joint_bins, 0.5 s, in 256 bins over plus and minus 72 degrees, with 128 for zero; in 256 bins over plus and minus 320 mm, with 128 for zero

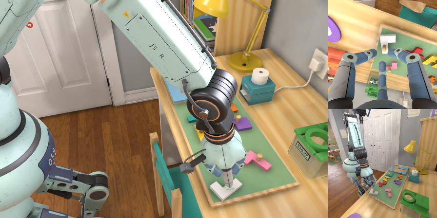R joints 24 32 98 15 29 -116, 507 -217 100, 22 -4 -97, 16 99 0, 28, tips 0 -23 147, 19 11 147, -19 11 147. Torso joints 202. Base. Camera 324 -545 641, 9 73 -68, 99 -16 -4

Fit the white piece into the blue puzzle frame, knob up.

126 133 125 129 124 129 52 128 128 128 128 128 128 128 128 128 128 128 128 128
